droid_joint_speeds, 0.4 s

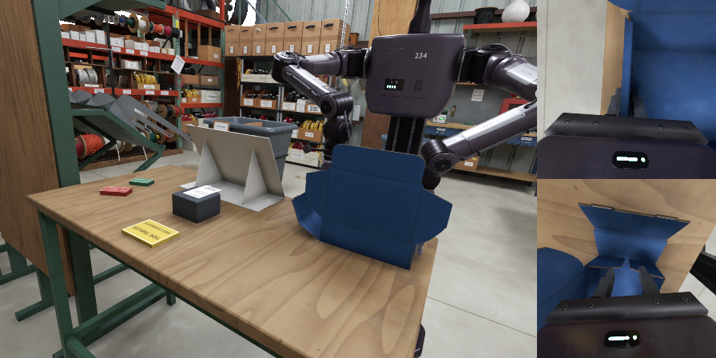R joints 82 31 -109 99 -65 -12 51, 442 -104 113, 6 3 -100, -97 -25 -6, 43. L joints 70 35 -117 100 -46 -46 -34, 433 160 21, 38 10 -92, 0 -99 -11, 15. Torso joints 892. Base. Camera 1289 201 427, -81 -51 -29, -55 83 6

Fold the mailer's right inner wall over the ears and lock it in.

[0.25, 0.59, -0.24, 0.45, 0.45, 0.00, -1.58, 0.91, 0.02, 0.05, -0.01, 0.05, 0.06, 0.03, -0.03, 0.72, 0.002, 0.000, 0.000, 0.000]
